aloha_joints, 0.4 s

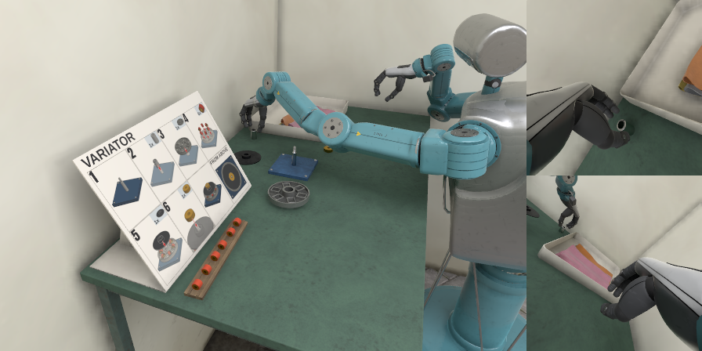R joints 79 33 -27 141 40 -115 48, 533 -170 139, 34 5 -94, 93 15 35, 24, tips 15 27 124, 21 66 125, 4 66 125. L joints 101 8 -36 37 31 -69 12, 831 190 48, 9 -1 -100, -99 6 -9, 39, tips 15 -20 124, 21 -74 125, 4 -75 125. Torso joints 95. Base. Camera -22 1084 565, 58 -64 -50, -74 -67 0
[1.758, 0.136, -0.624, 0.652, 0.542, -1.197, 0.201, 0.41, 0.015, -0.020, 0.124, 0.021, -0.074, 0.125, 0.004, -0.075, 0.125, 1.375, 0.570, -0.466, 2.465, 0.702, -2.009, 0.830, 0.25, 0.015, 0.027, 0.124, 0.021, 0.066, 0.125, 0.004, 0.066, 0.125, 0.095, 0.000, 0.000, 0.000]

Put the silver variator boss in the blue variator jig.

[1.722, 0.139, -0.625, 0.660, 0.534, -1.167, 0.205, 0.31, 0.015, -0.024, 0.124, 0.021, -0.072, 0.125, 0.004, -0.073, 0.125, 1.375, 0.570, -0.466, 2.466, 0.702, -2.009, 0.830, 0.25, 0.015, 0.027, 0.124, 0.021, 0.066, 0.125, 0.004, 0.065, 0.125, 0.095, 0.000, 0.000, 0.000]
